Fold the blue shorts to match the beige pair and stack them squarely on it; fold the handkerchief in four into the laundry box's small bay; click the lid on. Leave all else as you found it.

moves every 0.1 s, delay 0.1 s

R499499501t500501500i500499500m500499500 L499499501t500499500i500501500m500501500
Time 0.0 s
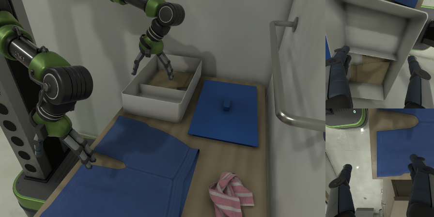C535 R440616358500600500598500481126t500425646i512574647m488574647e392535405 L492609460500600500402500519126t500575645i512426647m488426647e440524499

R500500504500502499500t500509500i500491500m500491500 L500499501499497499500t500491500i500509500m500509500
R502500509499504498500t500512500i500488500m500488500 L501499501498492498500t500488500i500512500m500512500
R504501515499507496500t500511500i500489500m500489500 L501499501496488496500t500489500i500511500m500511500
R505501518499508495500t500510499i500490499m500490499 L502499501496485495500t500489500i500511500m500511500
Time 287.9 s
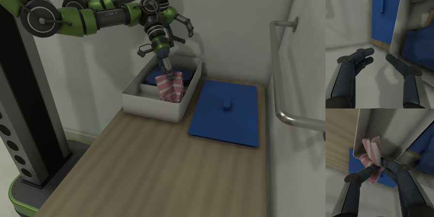C535 R509605448527596492471516594000t500493643i512504646m488506646e414546426 L526588504571567478436574519027t500522645i512479646m488478646e414559507

R500501499495480503500
R501500500495480503500
R500501499495480503500
R500501499495481502500t500529481
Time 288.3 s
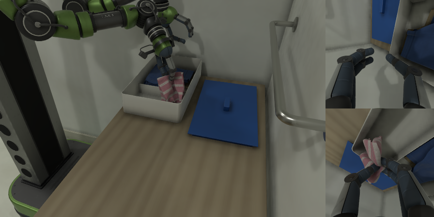C535 R509606448525597492449520583000t500493643i512504646m488506646e411548424 L526588504571567478436574519027t500522645i512479646m488478646e414559507

R501501499495481502500
R501502499496482501500
R502502499496482501500
R503502498496483501500
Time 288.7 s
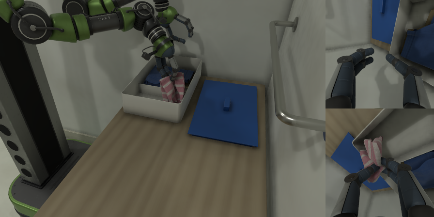C535 R510607448525597492431523569000t500493643i512504646m488506646e409550422 L526588504571567478436574519027t500522645i512479646m488478646e414559507

R503502498496483502500
R503503498496484502500
R503503499497484501500
R503503499497484501500
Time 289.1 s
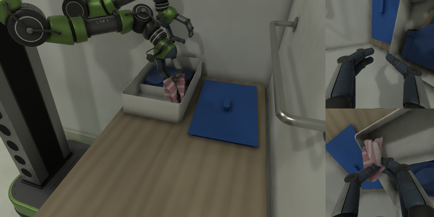C535 R511608448524597492418524552000t500493643i512504646m488506646e407551421 L526588504571567478436574519027t500522645i512479646m488478646e414559507

R503503499497485501500
R503503498497486501500
R503503498497487501500
R503503498497488501500
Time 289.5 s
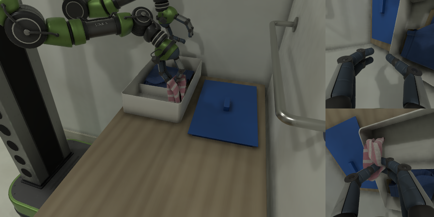C535 R513609447524597493410525536000t500493643i512504646m488506646e407551419 L526588504571567478436574519027t500522645i512479646m488478646e414559507

R502501499498491501500
hold
hold
hold
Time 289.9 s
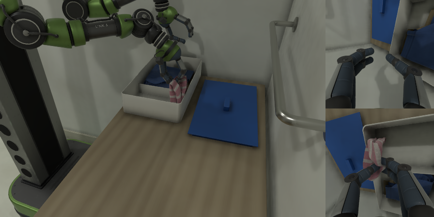C535 R514610447523597493407524529000t500493643i512504646m488506646e407551419 L526588504571567478436574519027t500522645i512479646m488478646e414559507

R499500499
R500502499
R501505498
R502506498
R502506498
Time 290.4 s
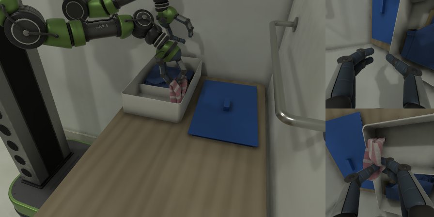C535 R514611447523597493407524529000t500493643i512504646m488506646e407551419 L526588504571567478436574519027t500522645i512479646m488478646e414559507

R501506499
R500505500
R498505500499500499500
R495505501
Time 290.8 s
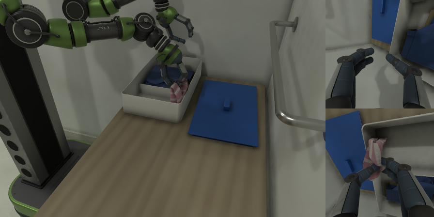C535 R515614447523597493407524529000t500493643i512504646m488506646e408551419 L526588504571567478436574519027t500522645i512479646m488478646e414559507

R492505502499500499500
R490504502499500499500
R489504503499500498500
R488504503499500498500
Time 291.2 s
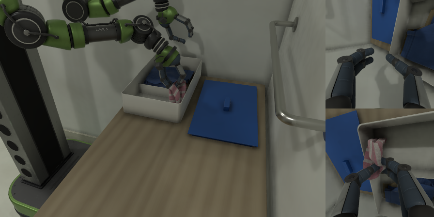C535 R513615447525597492408526529000t500493643i512504646m488506646e406552419 L526588504571567478436574519027t500522645i512479646m488478646e414559507

R489505503
R490505502499500499500
R490507503499500499500
R490507503
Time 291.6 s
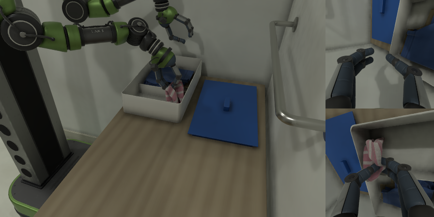C535 R509617449526596491408528528000t500493643i512504646m488506646e403553419 L526588504571567478436574519027t500522645i512479646m488478646e414559507

R490507503499500499500
R490507502499500499500
R490507502498500499500
R490507502
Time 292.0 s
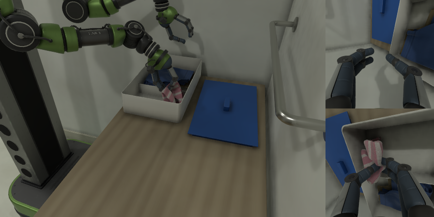C535 R506620449527596489409529528000t500493643i512504646m488506646e401553419 L526588504571567478436574519027t500522645i512479646m488478646e414559507

R491507502499500499500
R491507502499500499500
R491508502
R491507502499500499500
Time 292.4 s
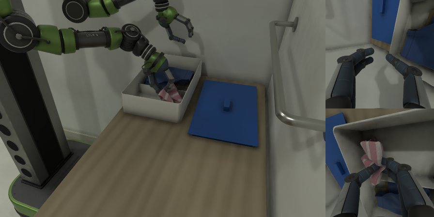C535 R503623450528595488409531528000t500493643i512504646m488506646e399554419 L526588504571567478436574519027t500522645i512479646m488478646e414559507

R491507502499500499500
R491507503
R491508502499500499500
R491508502499500499500
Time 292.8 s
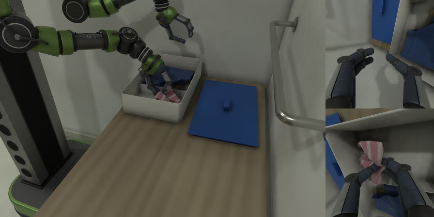C535 R500626451529595487409532527000t500493643i512504646m488506646e398554419 L526588504571567478436574519027t500522645i512479646m488478646e414559507

R491508502499500499500
R491507502
R492507502499500500500
R492507502498500499500
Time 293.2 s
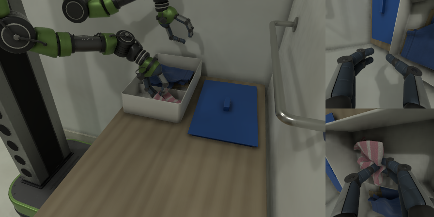C535 R498628452530594486410533527000t500493643i512504646m488506646e397555419 L526588504571567478436574519027t500522645i512479646m488478646e414559507

R492507502
R492507502
R492507501
R493507501499500500500
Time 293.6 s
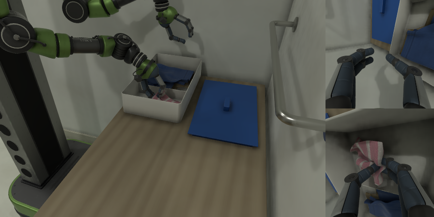C535 R495631453531594484410534527000t500493643i512504646m488506646e396555419 L526588504571567478436574519027t500522645i512479646m488478646e414559507

R493506501
R494506502
R494505502
R494506502499500499500
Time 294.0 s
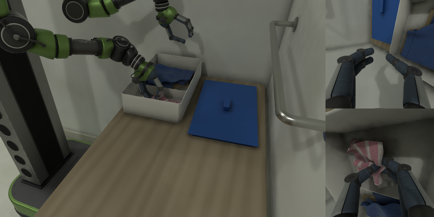C535 R493634453531594483410534526000t500493643i512504646m488506646e396555420 L526588504571567478436574519027t500522645i512479646m488478646e414559507

R494505502
R494505501
hold
hold
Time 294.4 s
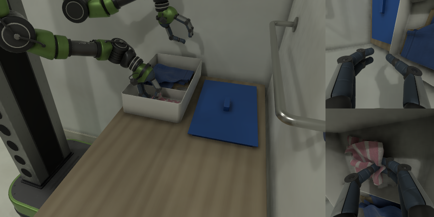C535 R492636454531593482410535526000t500493643i512504646m488506646e395555420 L526588504571567478436574519027t500522645i512479646m488478646e414559507

hold
R498499500i500474484
Rt500520488i500484490m500484491
R498498500t500501498i500502497m500501497
R498498500t500486502i500516500m500514500
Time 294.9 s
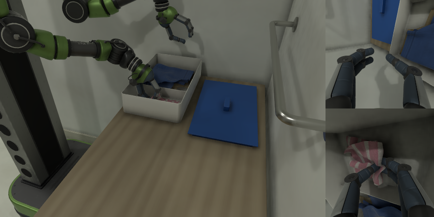C535 R491636454531593482410535526000t500494643i512505646m488507646e395555420 L526588504571567478436574519027t500522645i512479646m488478646e414559507

R498498500t500483503i500518501m500515501
R497498500t500483504i500516502m500515502
R497497500t500493501i500507501m500507501
Rt500499500m500502500
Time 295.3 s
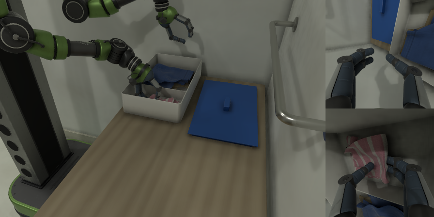C535 R490635454531593482410535526028t500477646i512522647m488522647e395555420 L526588504571567478436574519027t500522645i512479646m488478646e414559507

R498497500i500499500
R498498500m500499500
hold
hold
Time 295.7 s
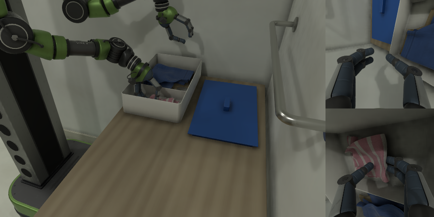C535 R490635454531593482410535526027t500477645i512521647m488521646e394555419 L526588504571567478436574519027t500522645i512479646m488478646e414559507

hold
R498498500501500501500
R498496500502500503500
R498493500503500504500
R498492500503500505500
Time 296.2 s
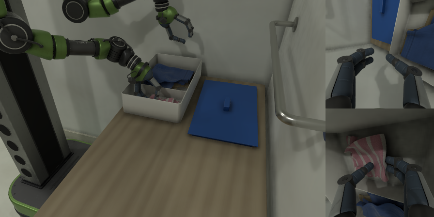C535 R490634454529594484409532527027t500477645i512521647m488521646e394555419 L526588504571567478436574519027t500522645i512479646m488478646e414559507

R498491500504500505500
R498490500504500505500
R499488499504500504500
R500486498503500503500
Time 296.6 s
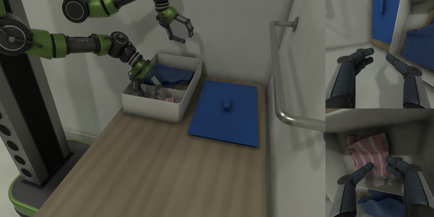C535 R489631455523597488407525528027t500477645i512521647m488521646e393556417 L526588504571567478436574519027t500522645i512479646m488478646e414559507

R500484498503500503500
R500483498
R500483498502500502500
R501483497
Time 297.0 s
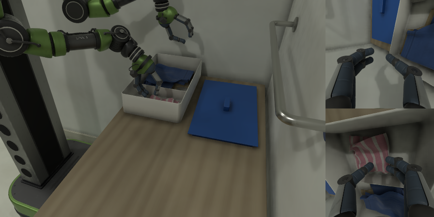C535 R490625454520598491407522529027t500477645i512521647m488521646e392556416 L526588504571567478436574519027t500522645i512479646m488478646e414559507

R501483497501500501500
R502483497501500500500
R502484496501500500500
R502484496
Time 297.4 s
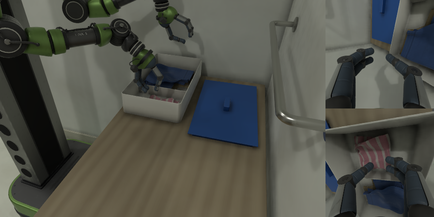C535 R491620453519598492407521529027t500477645i512521647m488521646e392556415 L526588504571567478436574519027t500522645i512479646m488478646e414559507

R502485496
R503486497
R503487497501500500500
R503488497
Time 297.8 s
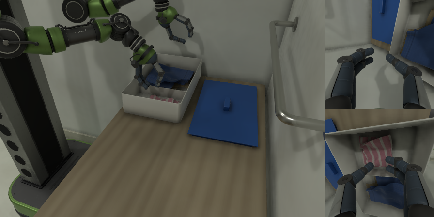C535 R492615452519598493407521529027t500477645i512521647m488521646e392556415 L526588504571567478436574519027t500522645i512479646m488478646e414559507

R503489497
R502490497
R501493498500500499500
hold
